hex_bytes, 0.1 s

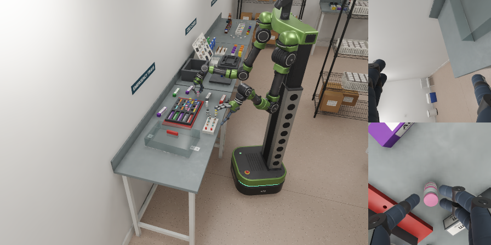R 105 1309 2176, 0 100 0, 87 0 49, 29, tips 0 -24 146, 12 22 147, -12 22 147. L 218 1046 1428, -83 33 -46, 30 94 13, 126, tips 0 75 145, 12 -74 147, -12 -74 147. Base. Camera 1364, -1 61 79, 100 2 0

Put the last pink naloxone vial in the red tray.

80080081F800800800C46800800800800800800800800800800800800800800800000800800800800800800800800800800800800
